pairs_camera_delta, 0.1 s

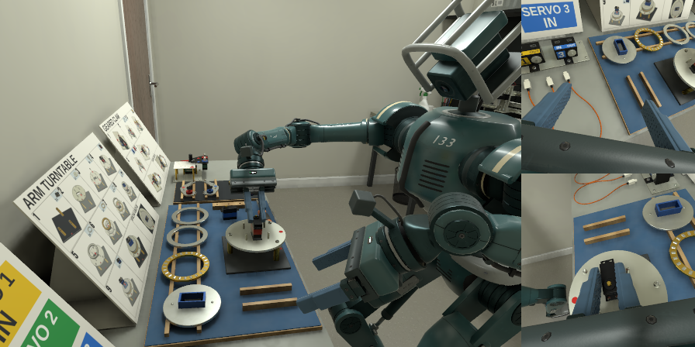R -9 102 788, 11 87 -49, -99 3 -16, 19. L 81 160 496, -74 48 47, 35 -32 88, 91. Base. Camera 495, 3 -93 -36

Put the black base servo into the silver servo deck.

R: position x=+0 y=+4 z=+3 rotation rx=+0.0 ry=+0.5 rz=+0.2 grip=-19 | L: position x=+0 y=+0 z=+0 | base forward=+0 left=+0 turn_left=+0.0
